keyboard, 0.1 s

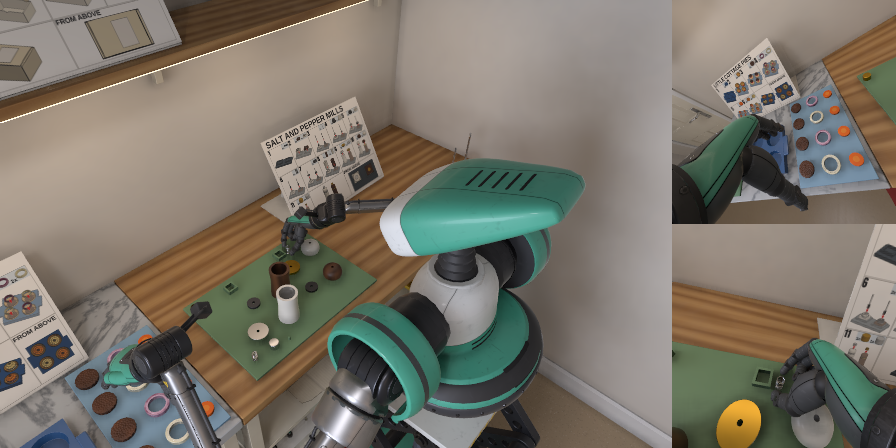R -141 1009 1064, -35 90 -27, -59 1 81, 15, tips 15 26 124, 15 68 125, 6 43 74, -10 40 66, -22 39 60. L -334 798 481, 0 100 0, 88 0 -47, 96, tips 15 12 123, 21 -106 124, 4 -106 125, -13 -107 122, -28 -104 102. Base. Camera 1037, 0 65 76, 100 0 0

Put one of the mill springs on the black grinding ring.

R> x4 thumb 0 5 0 index 0 -3 0
